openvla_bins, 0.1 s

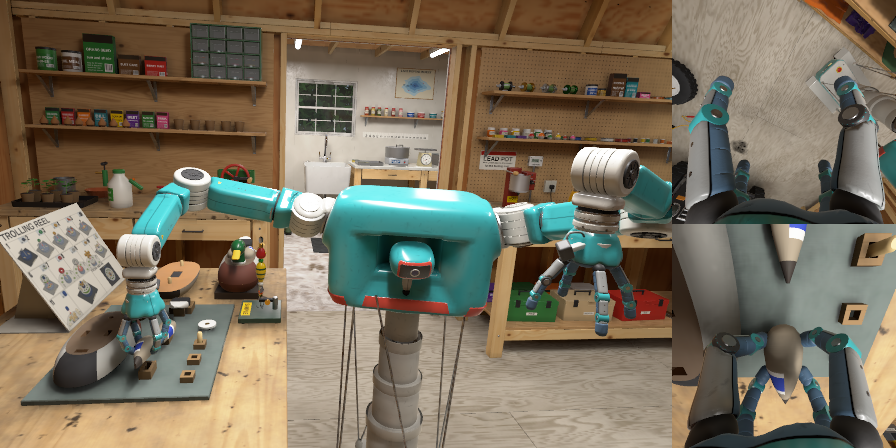R -416 263 958, -4 97 22, 78 17 -60, 46, tips 0 -29 122, 30 0 122, 0 30 122, -29 0 122. L 384 131 688, -4 97 22, -99 -7 12, 126, tips 0 73 123, 73 0 123, 0 -73 123, -73 0 123. Base. Camera 569, 4 -97 -23

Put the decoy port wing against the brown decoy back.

115 117 130 127 129 130 62 128 128 128 128 128 128 128 128 128 128 128 128 128 128 128 128 128 128 255 128 128 128 128 128 128 128 128 128 128 128 128 128 128 128
